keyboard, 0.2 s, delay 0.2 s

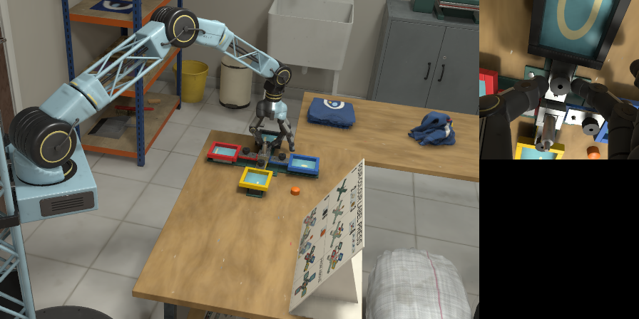R 175 1044 1868, -3 100 0, 100 3 -2, 27, tips 0 -25 175, 30 94 176, 0 25 177, -30 95 176. Base. Camera 1117, 4 52 85, 100 -7 0

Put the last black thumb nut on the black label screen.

> r1 q21 z4 thumb 0 -1 0 index 0 13 -7 middle 0 1 0 ring 0 13 -6
